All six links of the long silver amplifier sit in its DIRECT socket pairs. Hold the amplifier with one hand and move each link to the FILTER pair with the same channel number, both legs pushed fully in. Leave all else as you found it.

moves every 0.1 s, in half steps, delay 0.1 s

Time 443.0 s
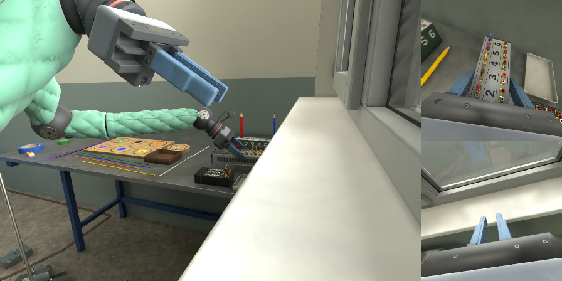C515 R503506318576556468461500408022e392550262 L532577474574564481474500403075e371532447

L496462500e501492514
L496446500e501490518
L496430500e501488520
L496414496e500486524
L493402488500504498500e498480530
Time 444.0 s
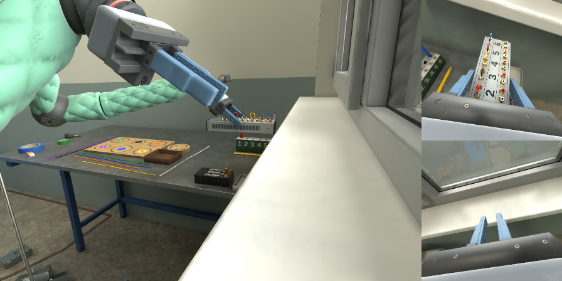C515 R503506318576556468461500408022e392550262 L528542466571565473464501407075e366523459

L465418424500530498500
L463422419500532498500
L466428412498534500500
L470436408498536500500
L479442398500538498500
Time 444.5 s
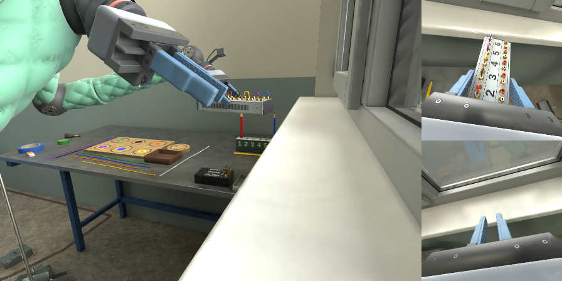C515 R503506318576556468461500408022e392550262 L519522446561564454440500420075e363515467

L485452395500538498500
L491460393498536500500
L497466394498536500500
L503472392500538498500
L507478388500538498500
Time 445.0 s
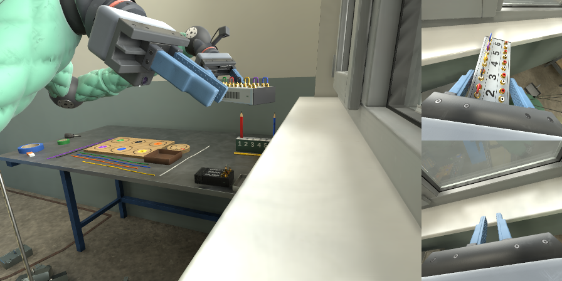C515 R503506318576556468461500408022e392550262 L517511418542564436416500445075e375510475

L511484390498536500500
L513486391498534500500
L517490393498534498500
L519494391498534498500
L519496393500534500500
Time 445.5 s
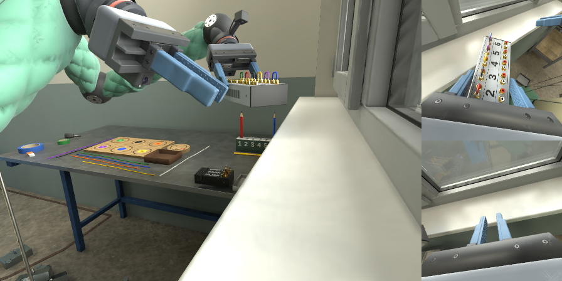C515 R503506318576556468461500408022e392550262 L520508389519564426403500476075e400508480

L519498395500534500500
L519498397498532498500e613516457
L519498397498532498500e610524443
L517500395498534500500e609526431
L517504397498534500500e603526425
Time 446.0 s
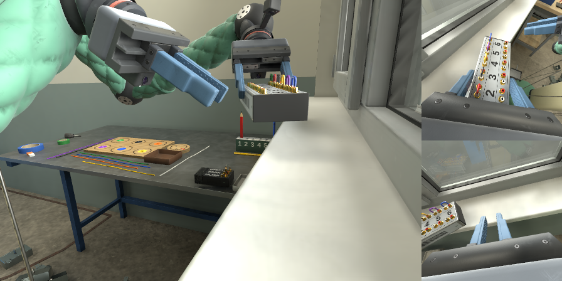C515 R503506318576556468461500408022e392550262 L526510360495565424400501508075e431510472

L512508407498530500500
L507510418500526500500
L500514436500522498500
L495516452498518498500
L494512470498512500500
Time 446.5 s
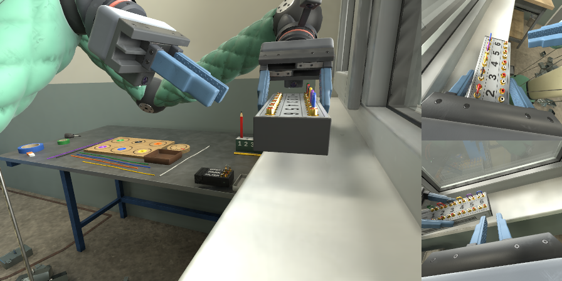C515 R503506318576556468461500408022e392550262 L529514337474565428406500534075e452515455

L495504482
L497498492500502500500
L498496498
hold
L498494498498500500500
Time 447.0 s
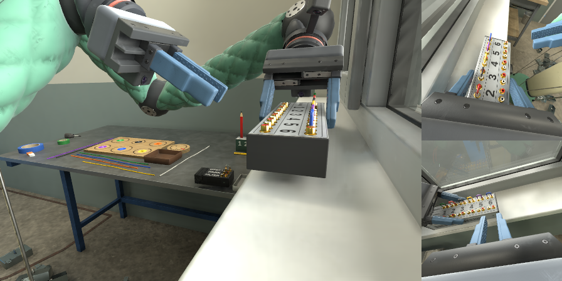C515 R503506318576556468461500408022e392550262 L529517333470565430408500540075e455517451

hold
R500498498 L498496500
R515500491 L498504500
R533504482 L500512498
R556506472 L500514498
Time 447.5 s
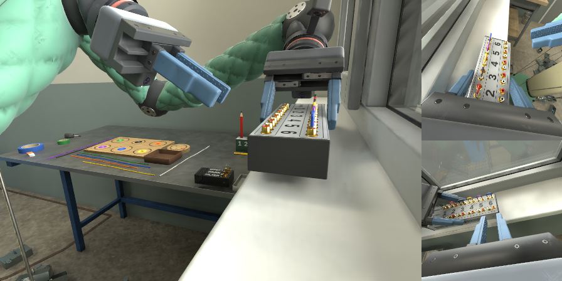C515 R504506318576556468461500408022e393550261 L529518333470564429408501540075e454517451

R568508466498500500500 L498510498
R560508470 L498506500
R546506477 L496502500
R521500487e516496505 L496502500
Re507498510
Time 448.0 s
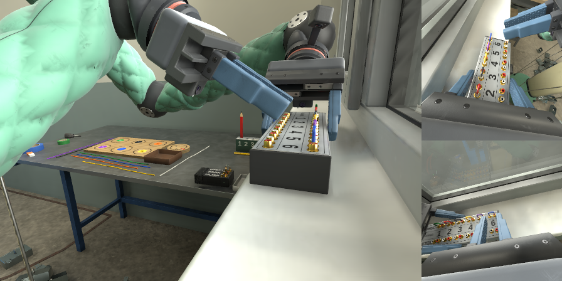C515 R520509311576556467461499408022e401548257 L529521332470564429408500540075e454518451

hold
R498496500 L496502500500500500500
hold
hold
R514500495
R529504492502502500500
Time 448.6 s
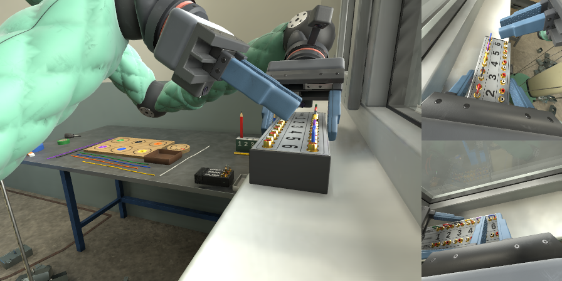C515 R521509310576556467461499408022e401548258 L529521333470564429408500540075e454518451

R527510492
R517516491
R509516493
R502514496
R498506498
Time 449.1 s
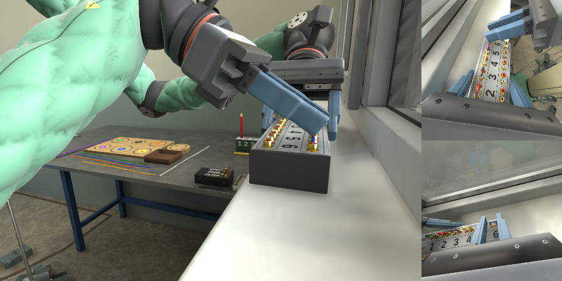C515 R527513309576556467460500408022e403547257 L529521333470564429408500540075e454518451

hold
hold
R496496500 L496504498
L496506498
R496498500500500500479
hold
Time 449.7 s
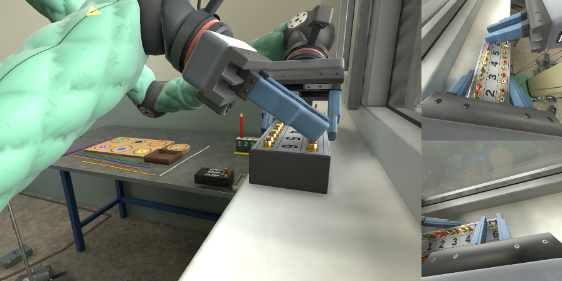C515 R527514309576556467460500408022e402547257 L529521333470564429408500540075e454518451

hold
hold
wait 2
R498494500
R498486500
R498478500500498498500
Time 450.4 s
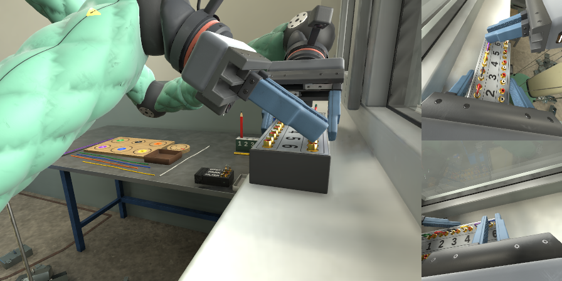C515 R527514309576556467460500408016e402547257 L529521333470564429408500540075e454518451

R496468500
R490470501
R484482505
R471490510
R455496515
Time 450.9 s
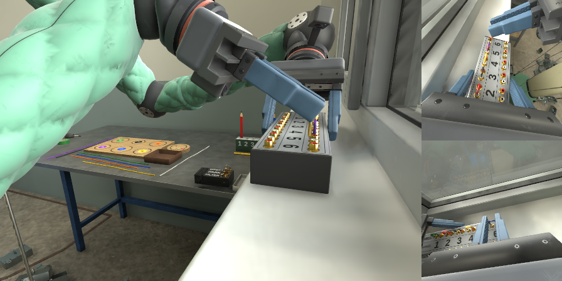C515 R526509309576556468461500408016e404547257 L530521333470564429408500539075e454518451

R455502515
R467506510
R484504505
R494500502
hold
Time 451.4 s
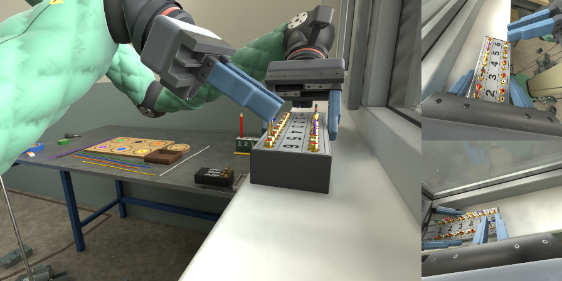C515 R517509313576556467461500408016e399548258 L530521333470564429408500539075e454518451

hold
R496500498
R498504498
R498508498e497500508
R498508500
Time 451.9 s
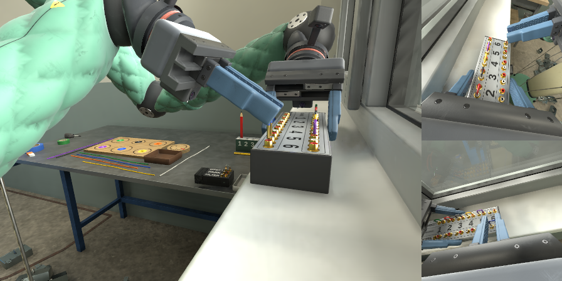C515 R517510313576556467461500408016e399548258 L530521333470564429408500539075e454518451

R496510500
R496514498
hold
hold
hold
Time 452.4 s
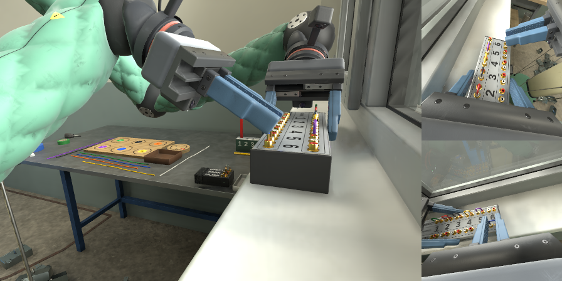C515 R517512313577555467461500408016e397549258 L530521333470564429408500539075e454518451

R498504500500500502510
R498504500500500502506
hold
hold
R500486496
R507468492
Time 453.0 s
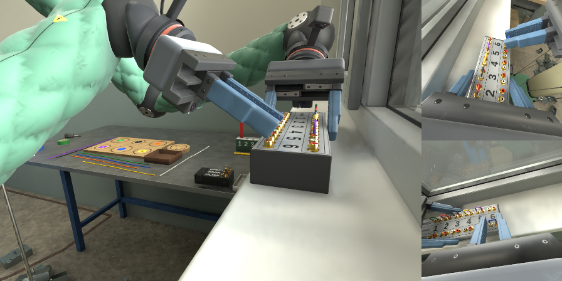C515 R517513313576556467461500408022e397549258 L530521333470564429408500539075e454518451

R522464501
R537478520
R542494527500500498500
R539506517
R530512504498500498500
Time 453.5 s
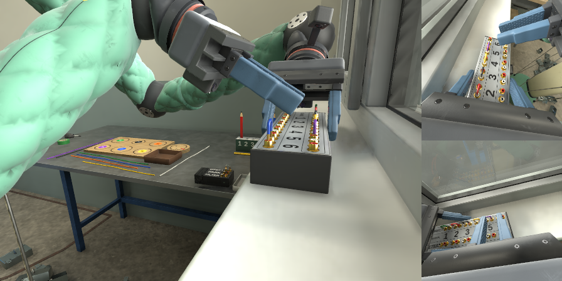C515 R525508316576555467461500408022e405547262 L530521333470564429408500539075e454518451

R518516495
R510518493500500498500
R504516494
R500510498
hold
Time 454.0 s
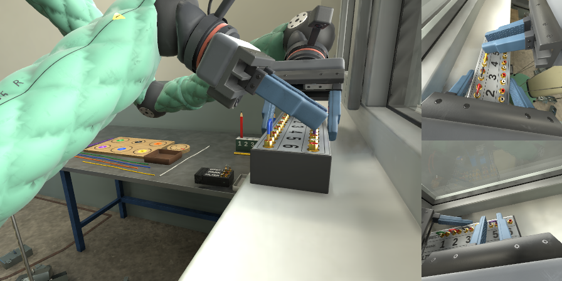C515 R530513316577554467460500408022e406546261 L530521333470564429408500539075e454518451

R498498500
hold
hold
R498498498500500500478
hold
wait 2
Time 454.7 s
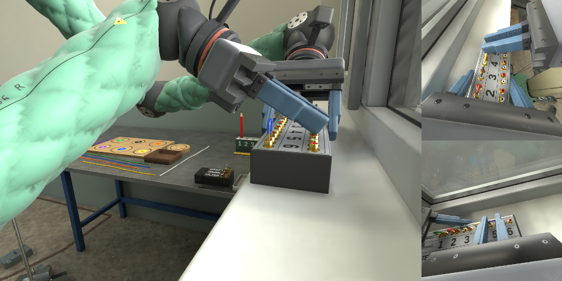C515 R530514316577554466460499408016e406546261 L530521333470564429408500539075e454518451

R498492500
R496486500
R496478500
R496470500 L494506498
R492470501
R484482505e503500514
